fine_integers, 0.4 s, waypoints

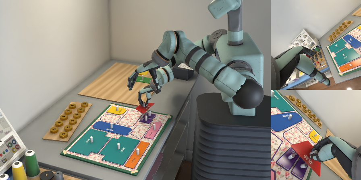R 452 -29 80, 0 0 -100, 94 -33 0, 5, tips 13 31 105, 20 50 105, 5 48 106. L 418 375 372, 0 0 -100, -100 0 0, 81, tips 13 10 103, 18 -89 104, 3 -90 105. Base. Camera 327 1431 885, 10 -89 -44, -99 -12 0
45153,-2893,8014,25638,18122,-30,515,1290,3137,10481,1984,5025,10505,538,4800,10569,41783,37481,37237,22237,-22189,-73,8060,1268,1035,10330,1784,-8905,10425,340,-8954,10525,0,0,0

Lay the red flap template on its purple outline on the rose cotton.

45607,9110,7178,25666,18143,37,0,1276,3668,10332,1928,4743,10417,570,4521,10408,41763,37496,37234,22230,-22190,-49,8060,1268,1036,10330,1784,-8905,10425,340,-8954,10524,-5,3,-3
